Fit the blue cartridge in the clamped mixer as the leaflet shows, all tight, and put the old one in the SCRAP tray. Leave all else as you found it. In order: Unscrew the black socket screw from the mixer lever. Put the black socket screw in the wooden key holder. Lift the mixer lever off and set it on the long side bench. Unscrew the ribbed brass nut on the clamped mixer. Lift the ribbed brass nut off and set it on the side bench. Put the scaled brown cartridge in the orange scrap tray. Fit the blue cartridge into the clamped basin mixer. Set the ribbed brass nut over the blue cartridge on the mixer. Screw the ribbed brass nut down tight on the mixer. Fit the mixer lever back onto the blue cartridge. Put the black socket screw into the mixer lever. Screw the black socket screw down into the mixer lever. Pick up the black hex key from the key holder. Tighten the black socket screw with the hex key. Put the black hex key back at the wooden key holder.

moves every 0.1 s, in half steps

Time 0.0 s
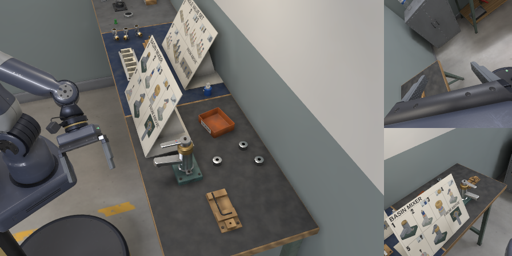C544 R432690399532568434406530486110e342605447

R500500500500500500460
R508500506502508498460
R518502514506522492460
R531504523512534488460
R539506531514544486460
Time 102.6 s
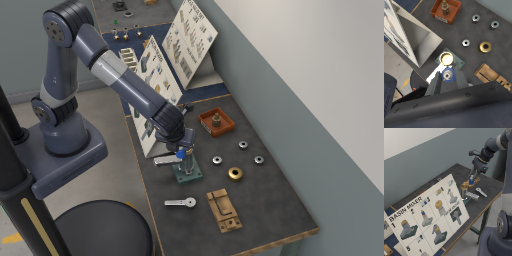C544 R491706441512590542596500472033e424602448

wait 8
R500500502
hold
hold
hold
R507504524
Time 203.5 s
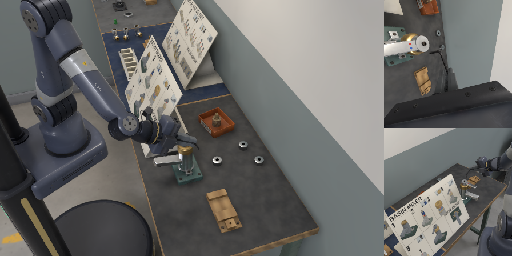C544 R502695435581553526542418538004e412597451

R527526471442462494500
R527526471442460494500
R527526471442460494500
R527526471440460494500
R527526471442458494500
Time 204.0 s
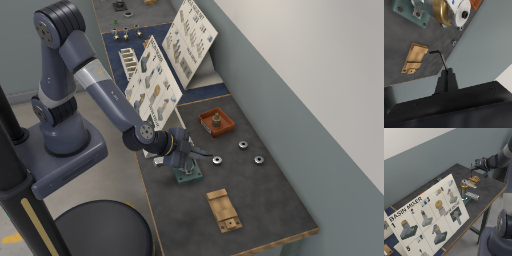C544 R510703427575561524512451587004e420601445

R525528471442456494500
R523528473444456495500
R523530475444456495500
R521532475446456495500
R519536477446454495500
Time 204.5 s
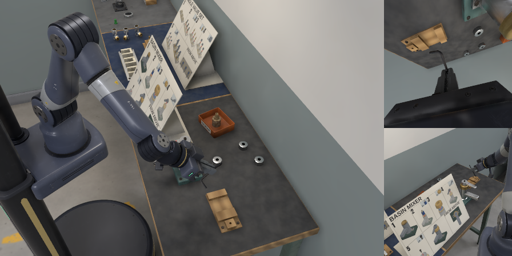C544 R516711420569569521470501595004e428607440

R517540480446452497500
R516542482448450499500
R512542486450450499500
R508544488452450499500
R504546494452448499500
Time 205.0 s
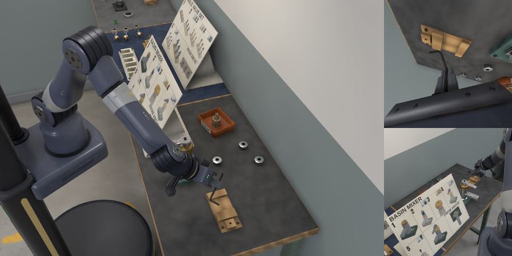C544 R520723415561577518432540561004e437613436

R500548498454446501500
R498548500456446501500
R498548498456444501500
R496546500458444503500
R496544500460444503500
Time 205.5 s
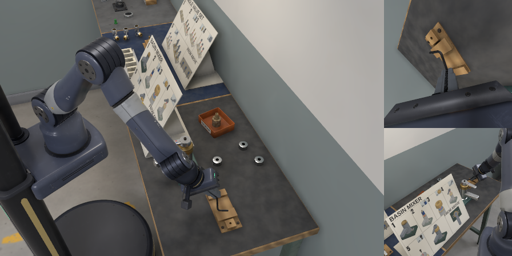C544 R519736415552584516415552499004e443620434

R498538500466452501500
R496528500476466501500
R498514500488482500500
hold
R498498502
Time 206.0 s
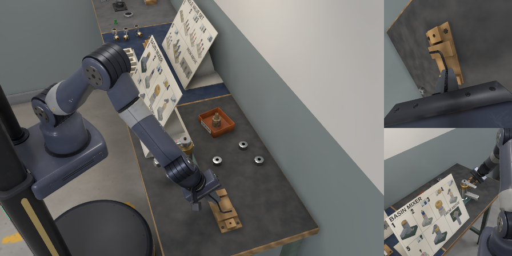C544 R519742415548586514418550473004e447623433

hold
R498498502500500500500
R500502500504496502500
R500508500510494504500
R498512502510494504500
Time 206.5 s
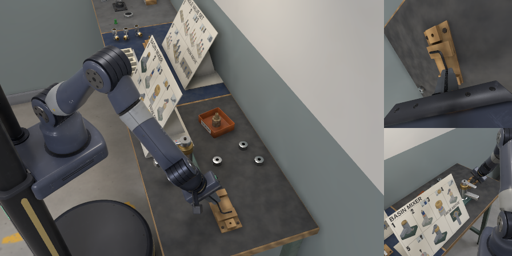C544 R519742415547587518418550473004e447625432

R498512502506496502500
hold
hold
hold
R500500502500500500510
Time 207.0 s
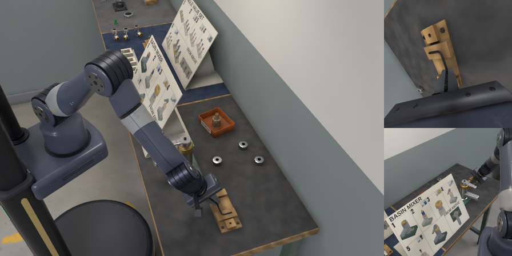C544 R519744415545586522418550473005e448626430

hold
hold
R498498500
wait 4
R498478502
R496456500500500500540
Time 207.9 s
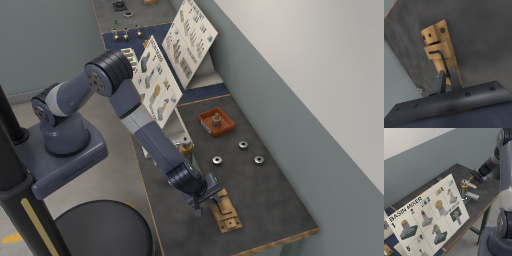C544 R519743415545587522417550474014e448626431

R488446496500500500540
R474448489500500500540
R453440479500500500540
R437434470500500500540
R431430468500500500540
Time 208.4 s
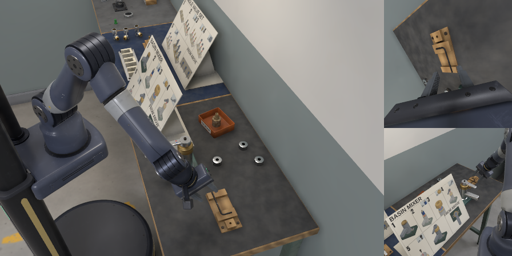C544 R510727411546586521418550474050e436615433

R429428466500500500540
R429430466500500500540
R431434468500500500540
R443444473500500500533
R457458481
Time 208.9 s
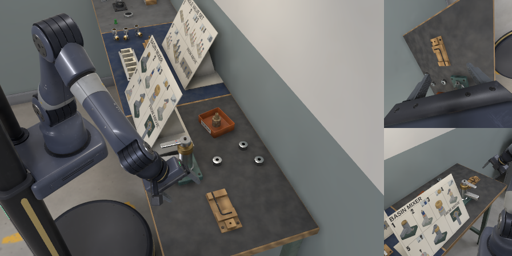C544 R492709401546586521418551474095e420604436

R478480493
R494492498
hold
hold
hold
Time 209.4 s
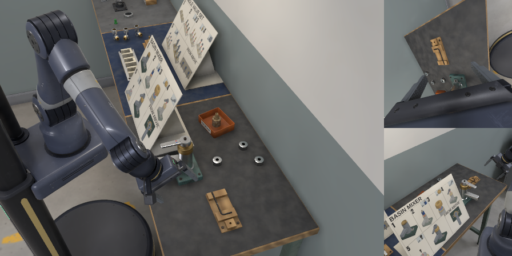C544 R490707400546586521418550474110e417603436

hold
hold
hold
hold
hold
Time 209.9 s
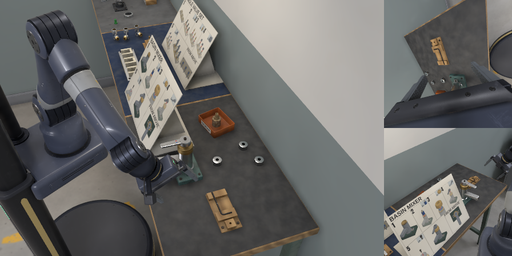C544 R490707400546586521418550474110e418603436

hold
hold
hold
hold
hold
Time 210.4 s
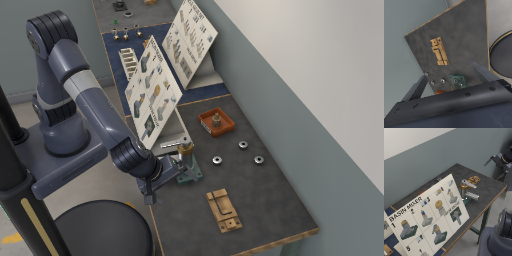C544 R490707400546586521418550474110e418603436

done
